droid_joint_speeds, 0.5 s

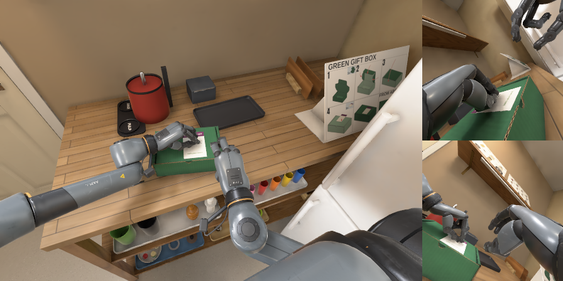R joints -28 38 -35 130 -88 -55 101, 427 -189 158, 83 -19 -52, 51 -12 85, 30, tips 17 23 124, 26 70 125, 6 70 125, -13 40 67. L joints 62 31 -91 77 29 26 45, 559 -164 87, 4 -71 -70, -19 69 -70, 0, tips 16 -44 120, 24 -53 126, 6 -51 124, -13 -41 61. Torso joints 644. Base. Head -24 48. Camera 121 -32 597, 61 -27 -74, -41 -91 0

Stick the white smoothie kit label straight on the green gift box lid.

[0.00, 0.00, 0.00, 0.00, 0.00, 0.00, 0.00, 0.68, 0.000, 0.000, 0.000, 0.000, 0.000, 0.000, 0.000, 0.000, 0.000, 0.000, 0.000, 0.000, -0.07, 0.20, 0.11, 0.37, -0.05, -0.19, -0.03, 1.00, -0.001, 0.001, 0.000, 0.000, 0.003, -0.002, 0.000, -0.001, 0.000, 0.000, -0.002, -0.005, 0.000, 0.000, 0.000, 0.000, 0.00, 0.00]
